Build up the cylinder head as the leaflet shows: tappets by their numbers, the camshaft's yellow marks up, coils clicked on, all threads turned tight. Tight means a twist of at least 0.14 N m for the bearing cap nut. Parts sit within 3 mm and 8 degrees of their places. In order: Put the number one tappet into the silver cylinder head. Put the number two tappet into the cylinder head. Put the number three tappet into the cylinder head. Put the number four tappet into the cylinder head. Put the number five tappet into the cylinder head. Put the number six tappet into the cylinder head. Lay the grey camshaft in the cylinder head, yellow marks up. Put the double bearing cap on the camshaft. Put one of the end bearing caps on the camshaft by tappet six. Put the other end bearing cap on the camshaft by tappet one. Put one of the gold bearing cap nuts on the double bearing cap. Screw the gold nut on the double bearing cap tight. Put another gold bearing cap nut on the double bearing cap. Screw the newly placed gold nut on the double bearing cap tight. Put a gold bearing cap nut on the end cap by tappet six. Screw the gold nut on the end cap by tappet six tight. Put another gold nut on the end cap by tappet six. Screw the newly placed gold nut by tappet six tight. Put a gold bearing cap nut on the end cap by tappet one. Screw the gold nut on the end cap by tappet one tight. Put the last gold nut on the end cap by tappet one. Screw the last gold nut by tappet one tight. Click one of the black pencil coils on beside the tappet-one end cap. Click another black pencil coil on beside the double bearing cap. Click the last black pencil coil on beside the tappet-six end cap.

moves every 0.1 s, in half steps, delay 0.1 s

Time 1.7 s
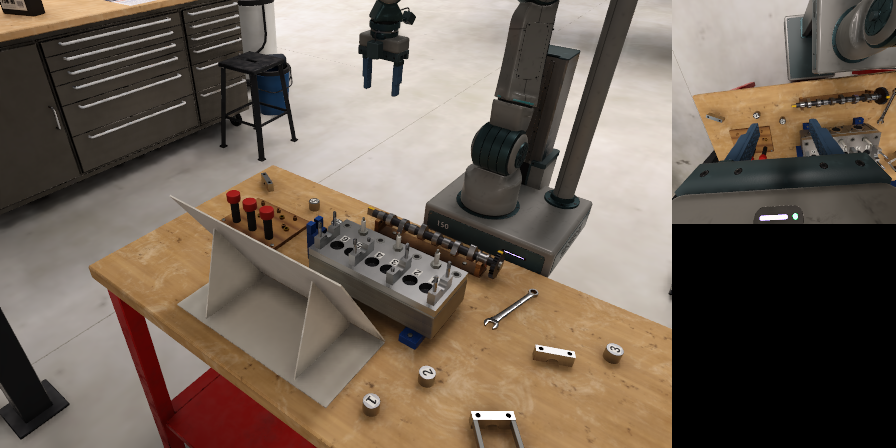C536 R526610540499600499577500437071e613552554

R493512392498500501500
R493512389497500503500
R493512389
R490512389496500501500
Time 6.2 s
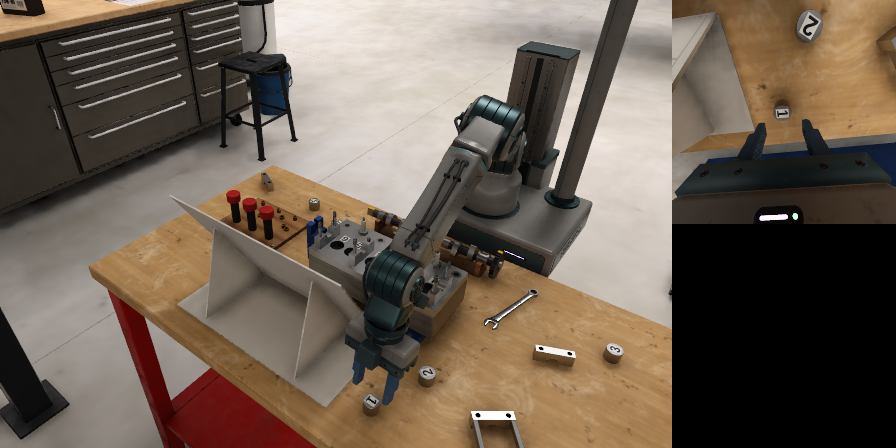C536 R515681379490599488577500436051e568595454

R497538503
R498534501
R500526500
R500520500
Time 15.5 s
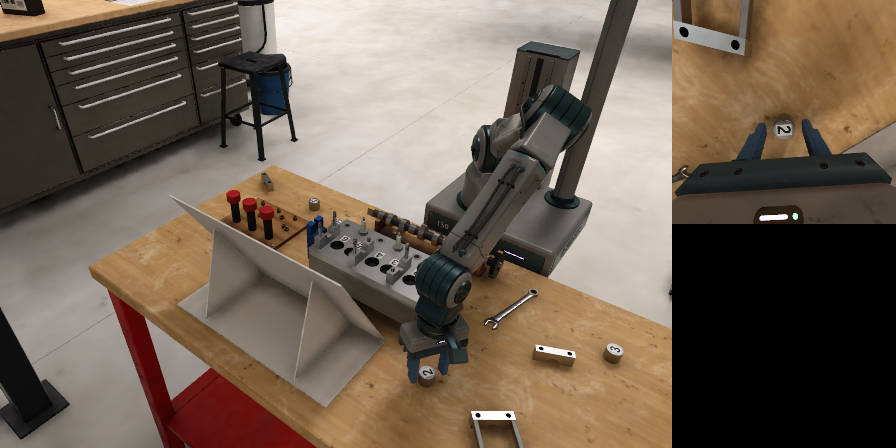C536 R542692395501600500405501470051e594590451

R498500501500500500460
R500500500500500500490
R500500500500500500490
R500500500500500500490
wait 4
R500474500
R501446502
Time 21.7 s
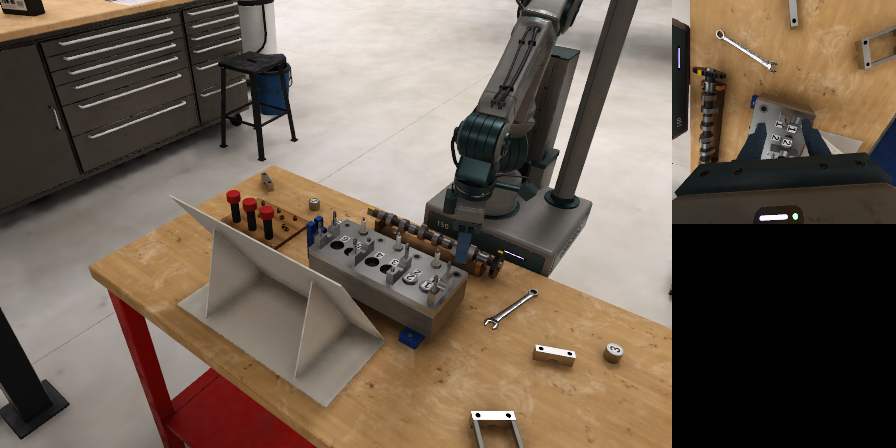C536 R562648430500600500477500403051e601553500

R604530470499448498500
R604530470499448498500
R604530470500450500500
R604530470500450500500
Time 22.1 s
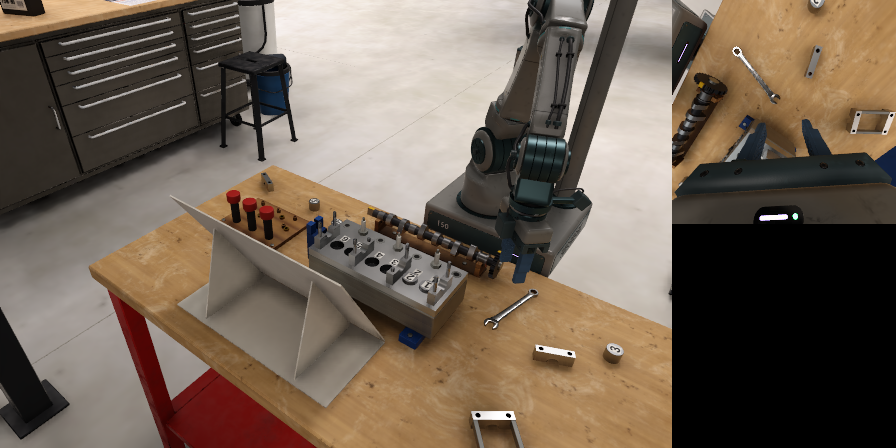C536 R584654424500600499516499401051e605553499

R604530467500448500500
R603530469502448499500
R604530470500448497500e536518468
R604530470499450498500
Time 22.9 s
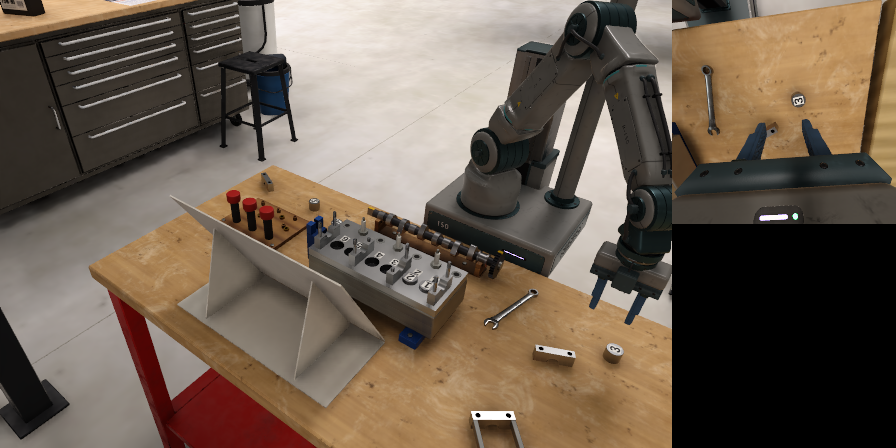C536 R629669411500600500580500440051e619561485

R530562492499484498500
R513548497
R503526500
hold
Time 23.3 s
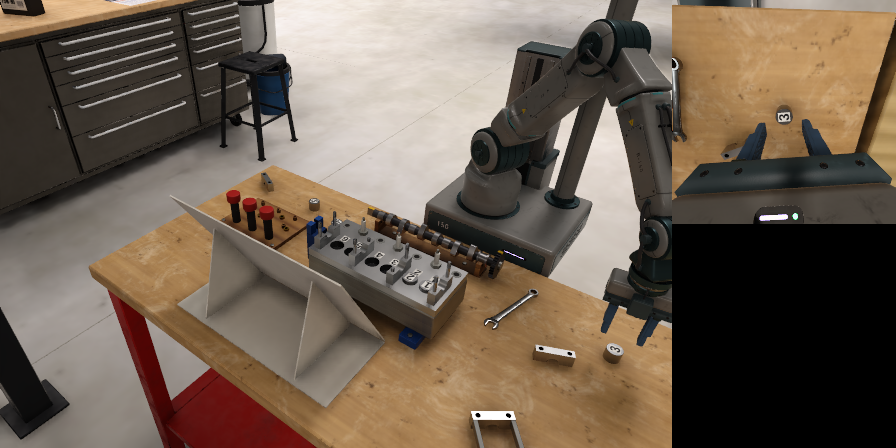C536 R635681409501600500586500449051e624567477

R498500501
hold
hold
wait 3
R500516500
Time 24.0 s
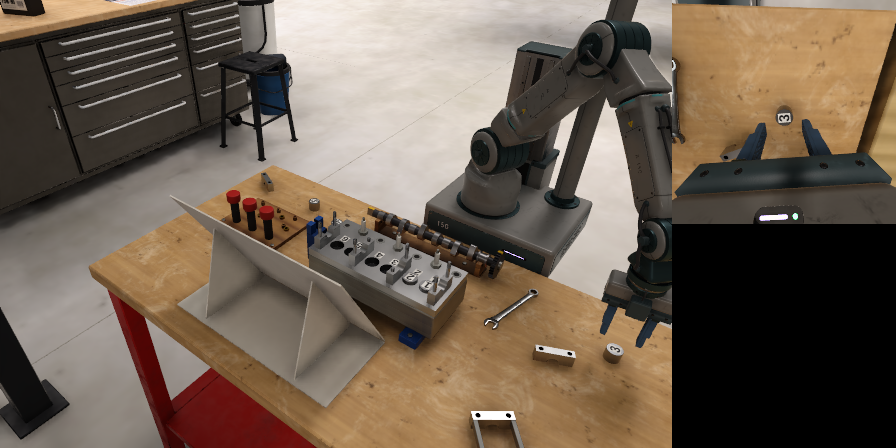C536 R635681409501600500586499448051e624567476

R500532500
R500538500
R500534500
R500528500
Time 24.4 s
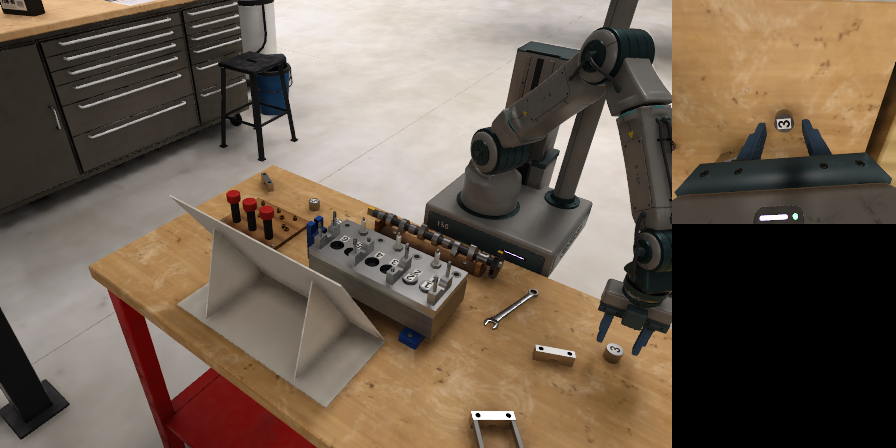C536 R635688409501600500586499448051e625570474

R500520500
R500510500
hold
hold
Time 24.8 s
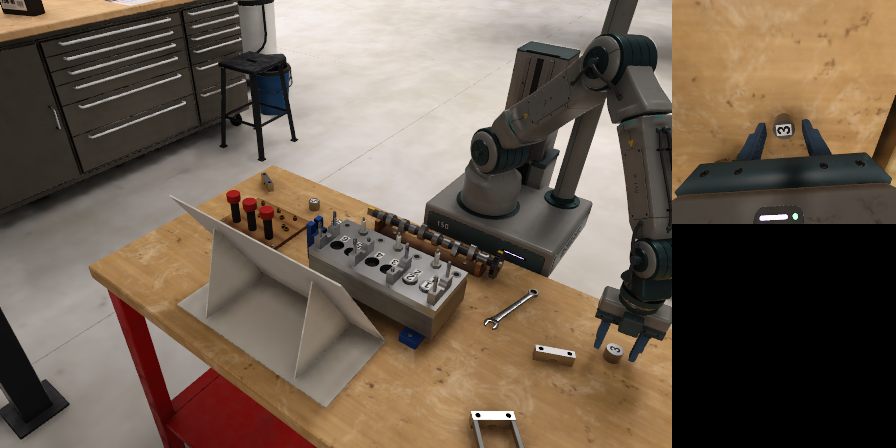C536 R635692409501600500586499448051e625572471

R500500500500500500460
R500500500500500500460
R498500501500500500460
R498498501500500500490
R499498498500500500490
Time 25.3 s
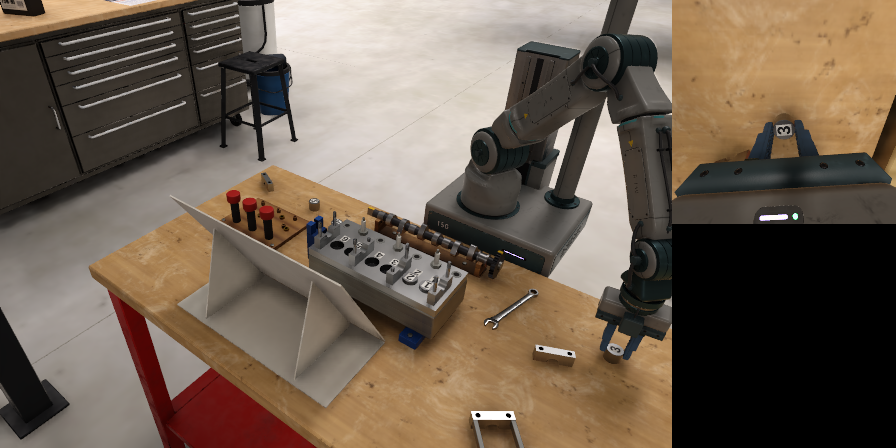C536 R635692409501600500586499448030e625572471

R499500498500500500490
R500500500
hold
hold
hold
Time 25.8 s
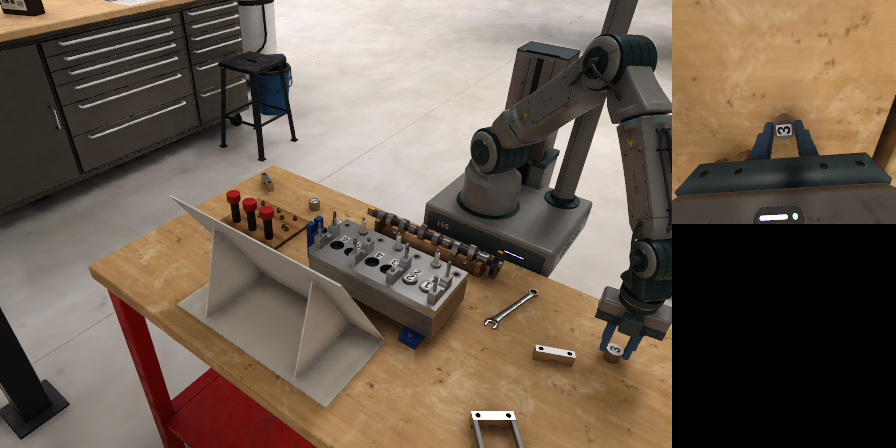C536 R635692409501600500586499448030e625572471

hold
R498474501
R498446501
R493418504500496500500
R481404506500494500500
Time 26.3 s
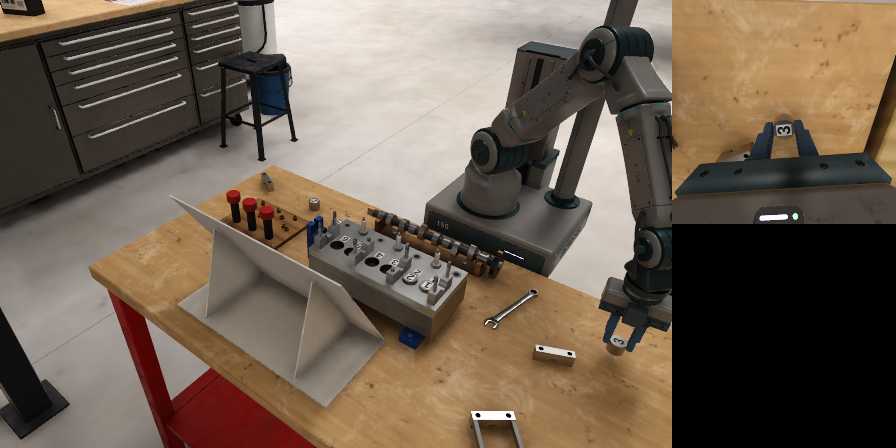C536 R635684409501600500586499449030e624569474

R465402512500488500500
R448408519500480500500
R429422525501472502500
R414438530501468502500
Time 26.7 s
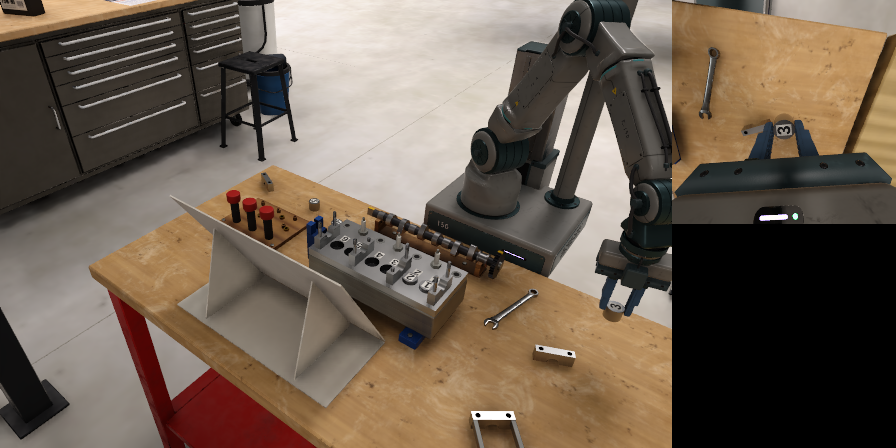C536 R626663412501600499591499459030e617560486

R407454531500464500500
R401466533500462500500
R400472534501462502500
R401474533501462502500
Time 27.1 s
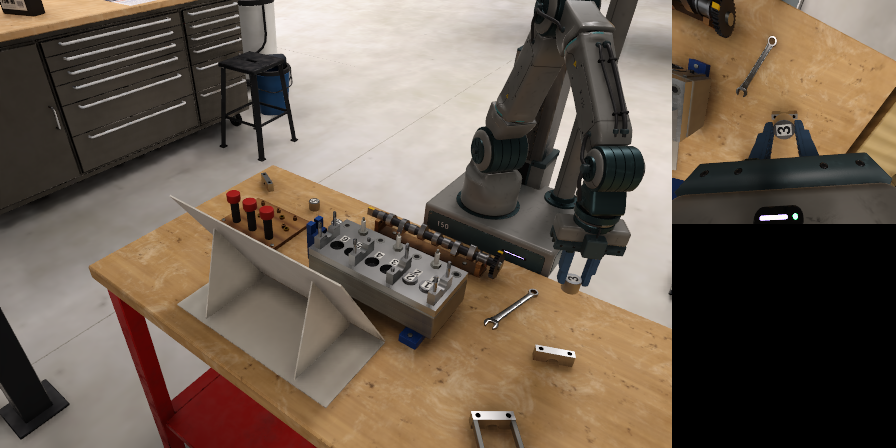C536 R605654419501600499599499486030e607554496

R403474535501462502500
R401474533500462500500
R401474533500462500500
R401474533501462502500
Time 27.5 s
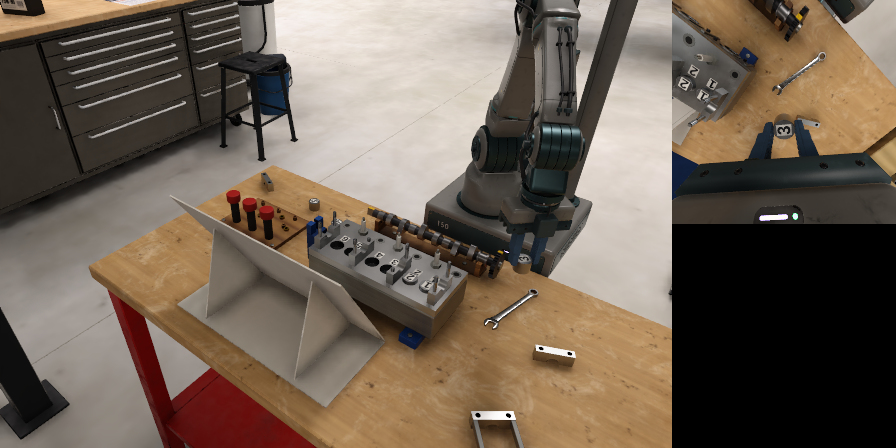C536 R583648426501600499599500515030e600552504

R401474533501462502500
R400474534500462500500
R400474534500462500500
R401474533500462500500
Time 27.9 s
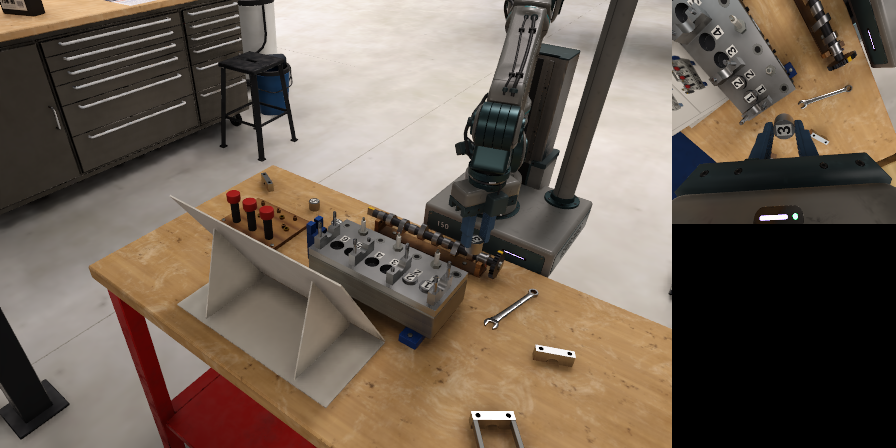C536 R564643433500600499592500539030e596551508

R401478533501462502500
R401486533501462502500e484504488
R404506533500462500500e480508477
R410530531498464501500
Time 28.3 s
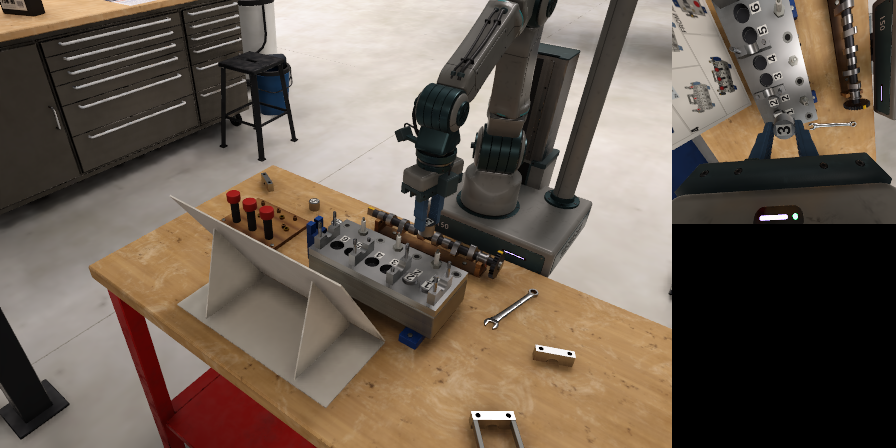C536 R540639441501600500575500566030e592551507

R428560524498472501500
R452582515500482500500
R477584507501490502500
R493572504
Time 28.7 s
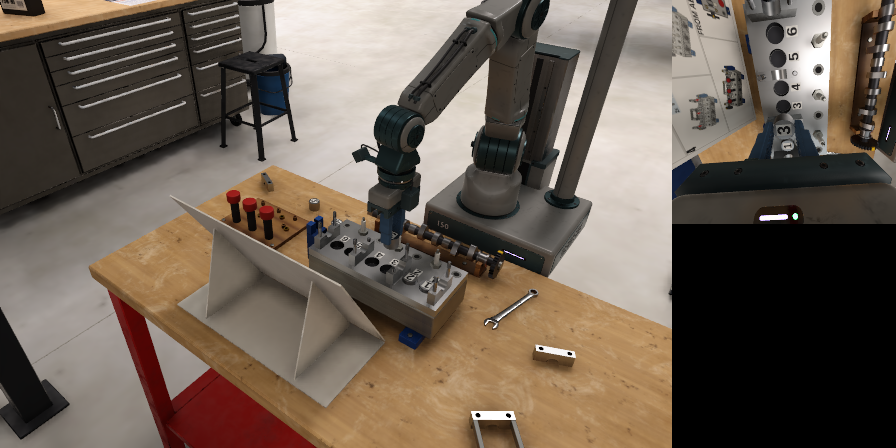C536 R527650446501600500562500578030e585554500

R500550503
R500532500
R500516500
hold
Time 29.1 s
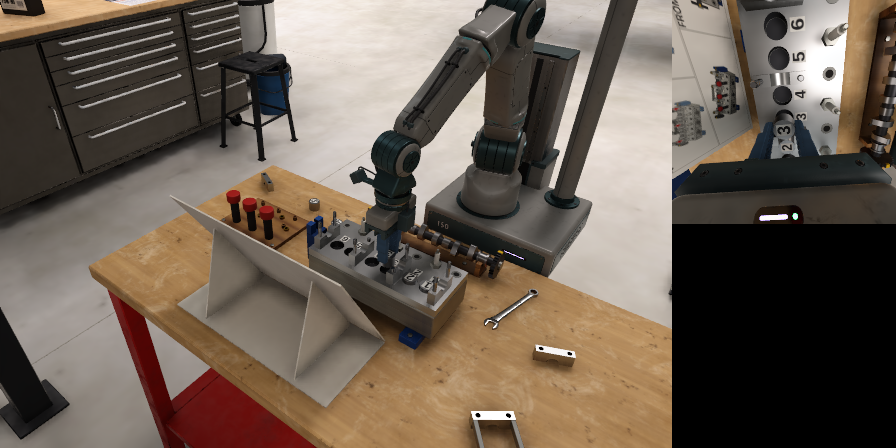C536 R526663446500600500561500579030e582557495

hold
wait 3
R500508500
R501516502
R501518502
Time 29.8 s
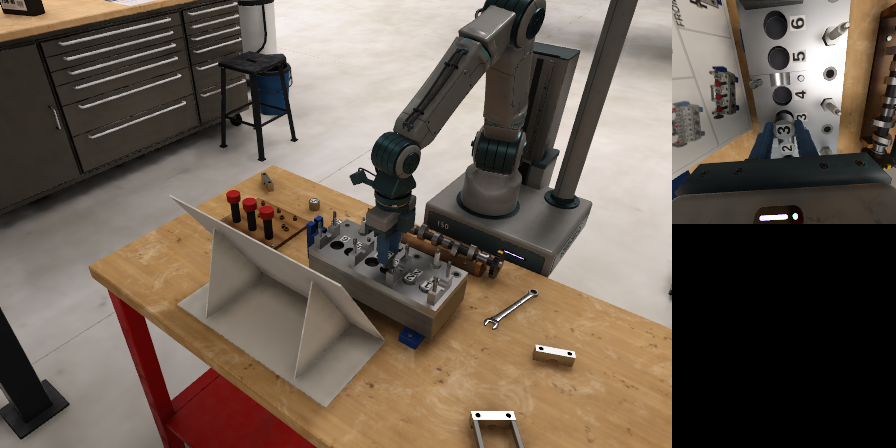C536 R526664446500600500561500579030e582557494

R500516500
R500516500
R500518500
R500518500
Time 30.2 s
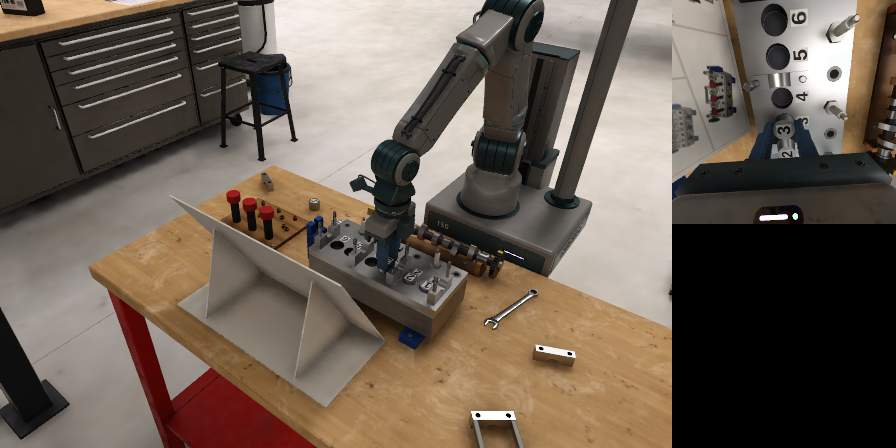C536 R526668446500600500561500579030e581558493

R500518500
hold
hold
R500500500
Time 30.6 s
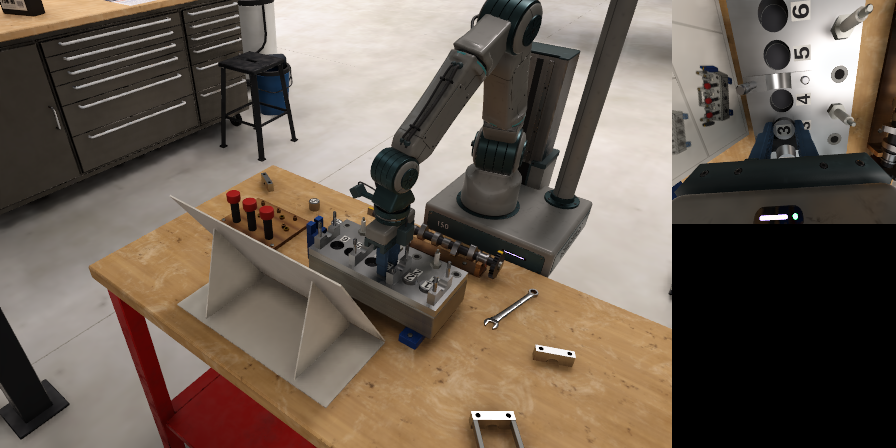C536 R526671446500600500561500579030e579559491

hold
R500500500500500500513
hold
hold
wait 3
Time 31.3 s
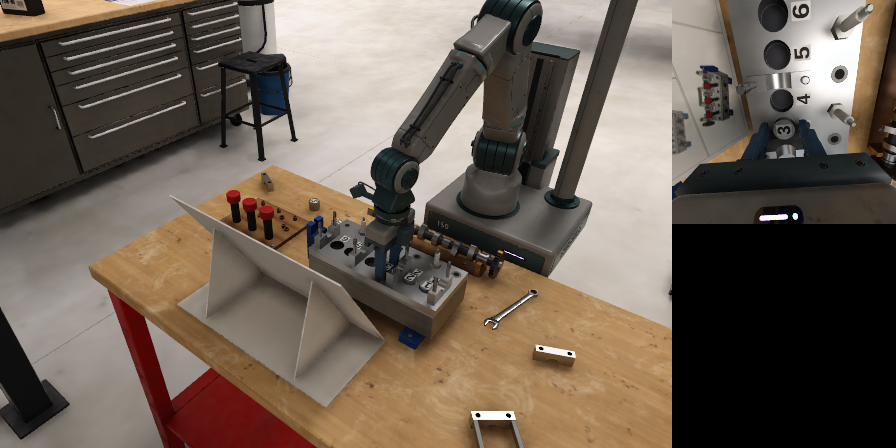C536 R526671446500600500561500579043e579559491

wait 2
R500472503
R498444510
R491424526498502501500
R483424544500504500500
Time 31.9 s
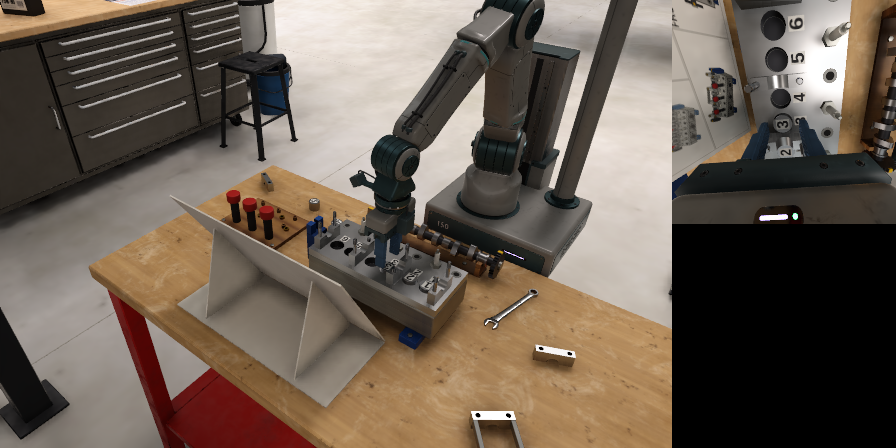C536 R526663448500600500561500579043e581557494

R473440566500504500500
R467460584500506500508
R464482595500508500500
R462494597502508499500
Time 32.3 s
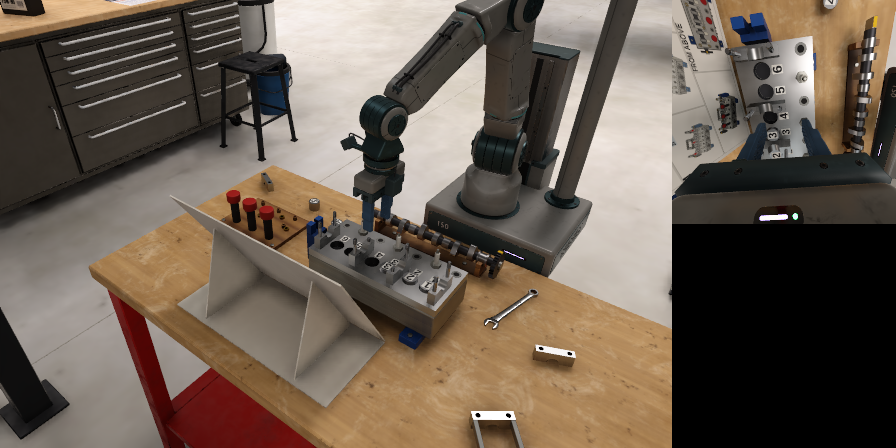C536 R520651463499600499564501576051e584553506

R462500597502508499500
R462500597500508500500
R462502597500508500500
R462504597500508500500
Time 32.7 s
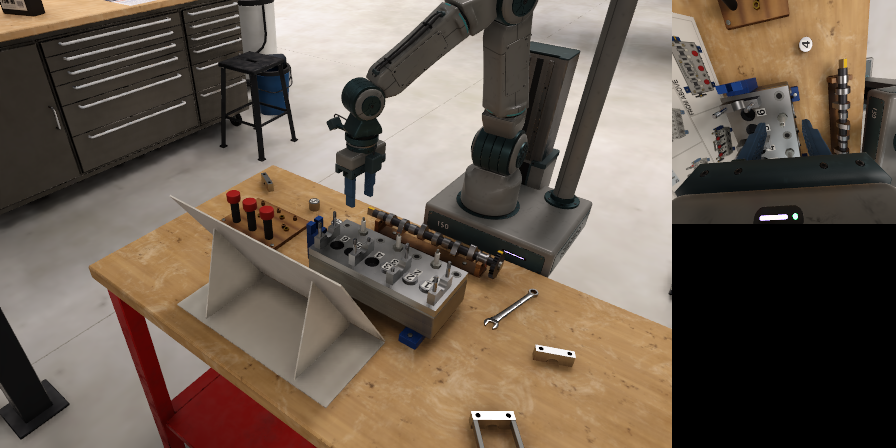C536 R511651484500600499569501572051e583551513

R463512594500508500500e483502502
R464524593501508502500
R468546581503506500500
R474566571502506499500
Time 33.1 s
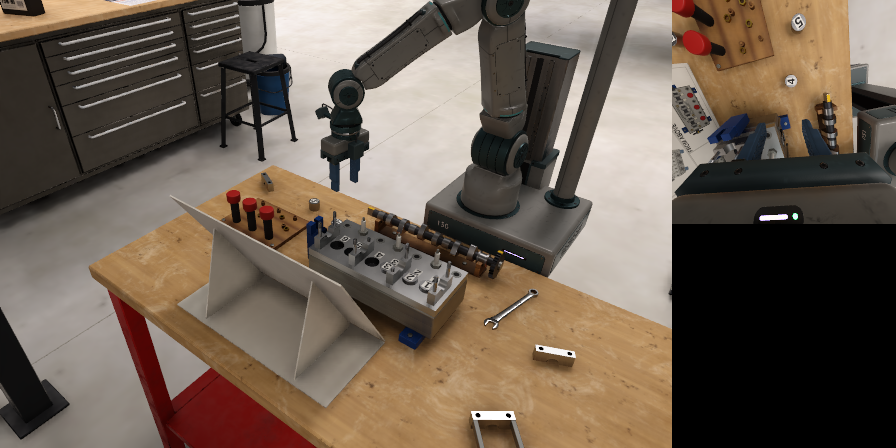C536 R503655505500600499573501568051e580552514

R481580548
R488584529501502502500
R495576515
R498562507
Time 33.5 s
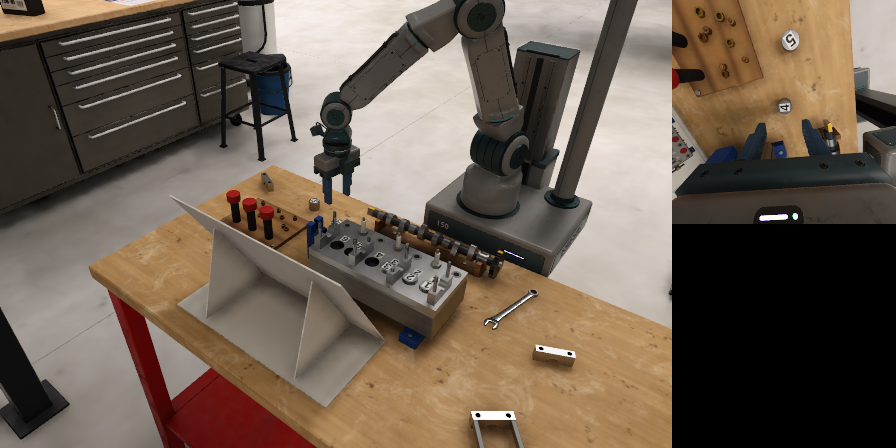C536 R500671514500600499575500567051e567556510

R500546503
R500530500
hold
R500502500
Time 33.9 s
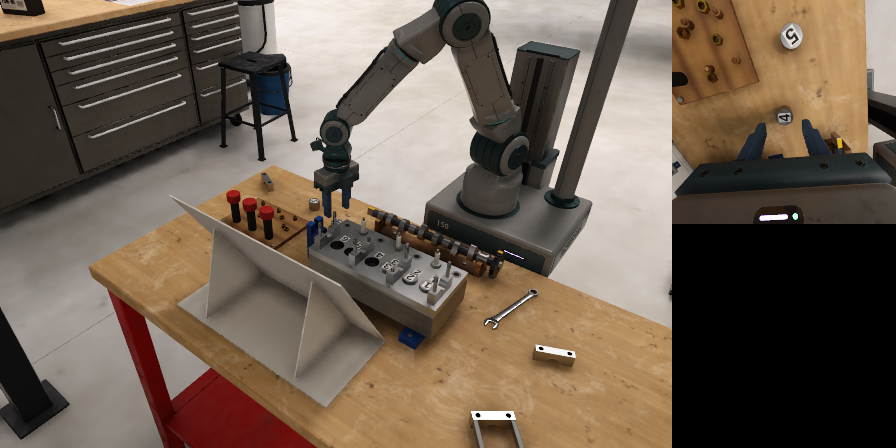C536 R499682515500600500575500566051e561560507

hold
hold
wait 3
R500516500
R501532502e481514487
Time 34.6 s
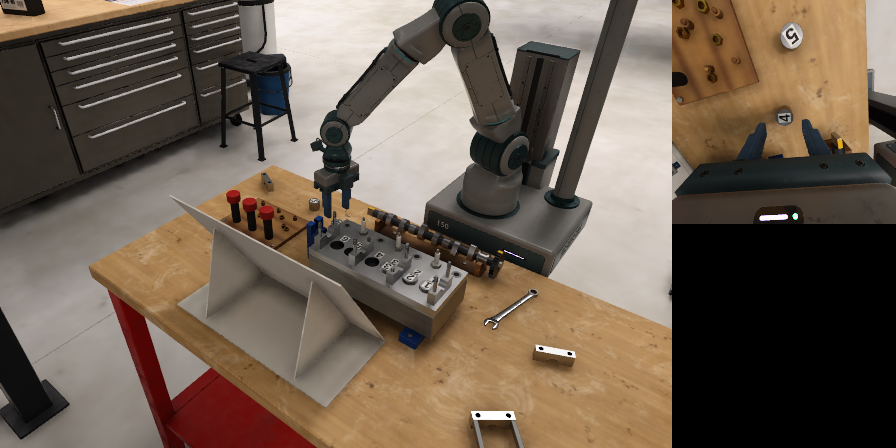C536 R499682514500600500575500566051e560560507

R501538502
R500534500
R500528500
R500520500
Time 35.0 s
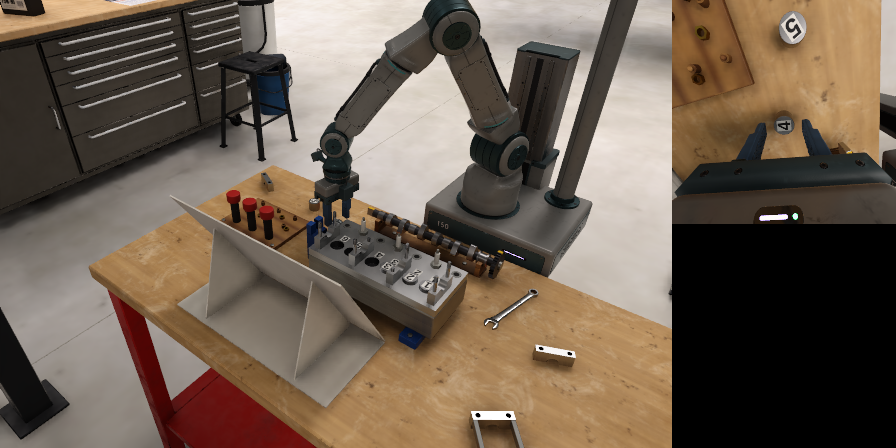C536 R500690515500600500575500566051e556563505

R500510500
hold
hold
R500500500500500500460
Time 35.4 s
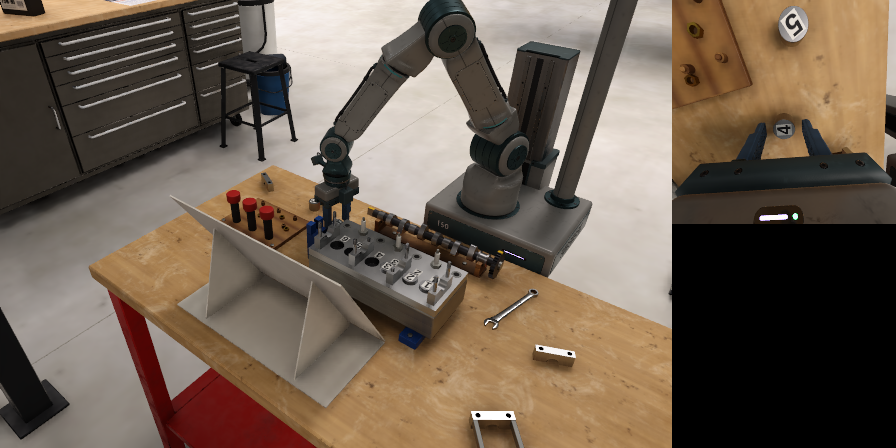C536 R500692515500600500575500566051e554565505

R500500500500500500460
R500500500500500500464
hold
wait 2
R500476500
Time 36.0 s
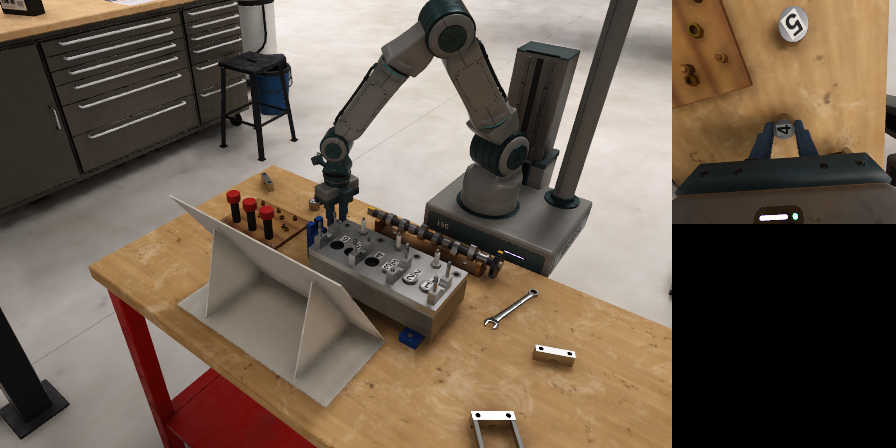C536 R500692515500600500575500566030e554565505

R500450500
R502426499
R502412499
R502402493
